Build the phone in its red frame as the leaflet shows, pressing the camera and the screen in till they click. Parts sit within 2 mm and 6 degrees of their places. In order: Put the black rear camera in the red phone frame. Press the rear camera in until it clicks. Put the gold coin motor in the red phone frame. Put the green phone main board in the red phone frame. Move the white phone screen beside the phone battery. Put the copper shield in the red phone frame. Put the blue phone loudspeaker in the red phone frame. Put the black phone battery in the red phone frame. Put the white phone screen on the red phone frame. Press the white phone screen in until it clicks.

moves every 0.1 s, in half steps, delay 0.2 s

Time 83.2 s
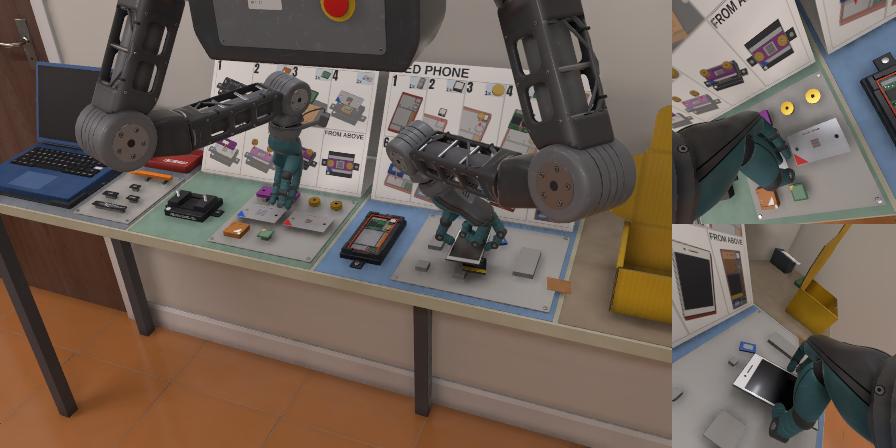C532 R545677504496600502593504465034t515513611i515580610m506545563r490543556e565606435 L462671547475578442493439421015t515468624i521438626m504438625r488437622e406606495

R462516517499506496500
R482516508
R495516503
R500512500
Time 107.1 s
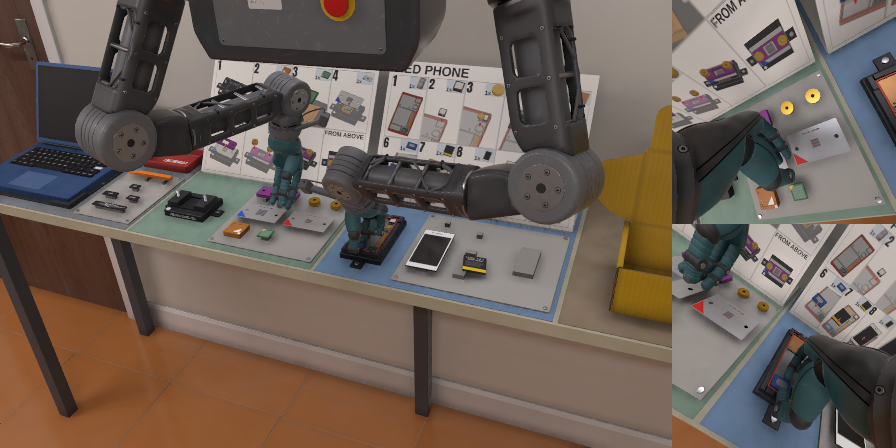C532 R499682515492599490539512591007t517531607i518561608m506545562r490543556e565611443 L462671547475578442493439421015t515468624i521438626m504438625r488437622e406606495

R500500500t500498500i500502500
Rt500496500i500504500
R500496500
R500490500t500499500m500499505r500498504
R502486498505502495500m500498507r500499505
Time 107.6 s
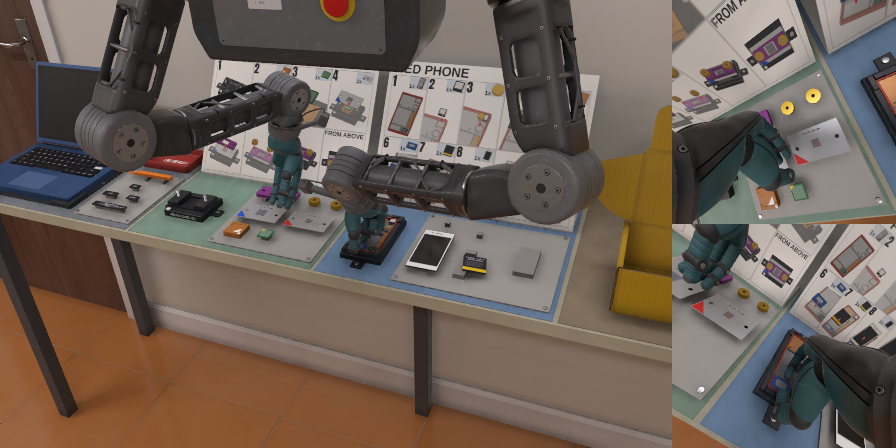C532 R499682515492599490539512591011t517529607i518564608m506545562r490543556e565611443 L462671547475578442493439421015t515468624i521438626m504438625r488437622e406606495

R503484496510502490500m500499508r500499505
R502484492515502489500m500500507r500499506
R501484494515502489500m500500505r500499505
R501488496r500499504
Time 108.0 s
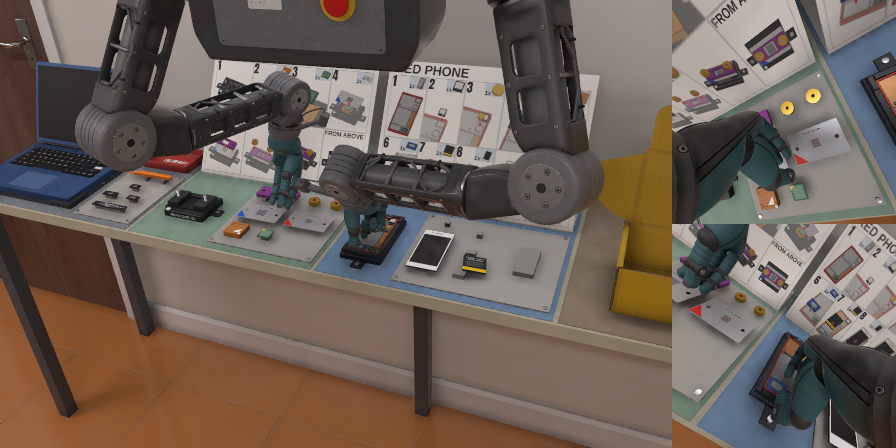C532 R499679515496600495540506591011t517529607i518565608m506544570r490542561e564610442 L462671547475578442493439421015t515468624i521438626m504438625r488437622e406606495

hold
Rr500500501
hold
hold
